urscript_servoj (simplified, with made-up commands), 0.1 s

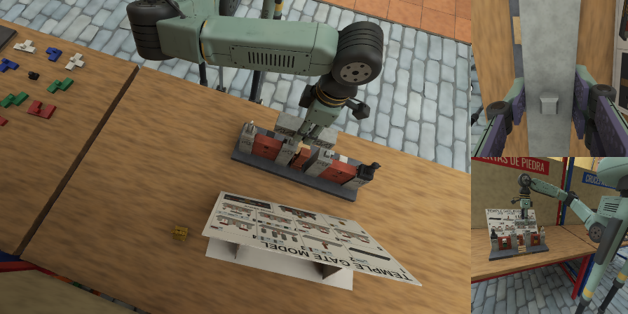R joints 4 113 -77 95 -66 100 5, 556 363 231, -1 -1 -100, 100 1 -1, 40. Torso joints 617. Base. Camera 891 274 761, -36 -8 -93, -34 94 5
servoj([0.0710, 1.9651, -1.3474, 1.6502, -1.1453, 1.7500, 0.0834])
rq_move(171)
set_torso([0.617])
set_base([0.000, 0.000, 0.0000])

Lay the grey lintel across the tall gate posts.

servoj([-0.0018, 1.9344, -1.4067, 1.6029, -1.1958, 1.7109, 0.0862])
rq_move(192)
